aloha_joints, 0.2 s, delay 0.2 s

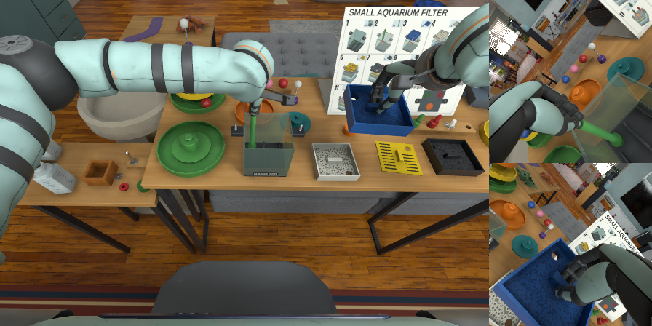R joints 74 90 -62 130 92 -81 89, 431 -272 232, 0 0 -100, 100 -1 0, 7, tips 15 28 105, 20 49 105, 7 47 104. L joints 88 31 -79 98 80 -94 114, 496 -24 150, 0 0 -100, -100 8 0, 0, tips 13 -39 104, 20 -44 105, 6 -44 105. Torso joints 351. Base. Head 0 54. Camera 82 -2 544, 55 0 -83, 0 -100 0
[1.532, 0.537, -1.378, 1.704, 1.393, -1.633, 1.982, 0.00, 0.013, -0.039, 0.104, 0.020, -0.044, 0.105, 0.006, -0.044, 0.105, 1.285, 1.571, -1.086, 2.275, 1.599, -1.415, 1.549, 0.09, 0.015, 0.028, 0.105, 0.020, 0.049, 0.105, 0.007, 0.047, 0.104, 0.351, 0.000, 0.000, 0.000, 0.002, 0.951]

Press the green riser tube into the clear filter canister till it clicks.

[1.513, 0.529, -1.388, 1.695, 1.367, -1.618, 1.979, 0.00, 0.016, -0.064, 0.091, 0.017, -0.031, 0.099, 0.004, -0.032, 0.098, 1.285, 1.567, -1.087, 2.269, 1.600, -1.416, 1.546, 0.00, 0.014, 0.045, 0.100, 0.019, 0.044, 0.103, 0.005, 0.037, 0.099, 0.351, 0.000, 0.000, 0.000, -0.001, 0.949]
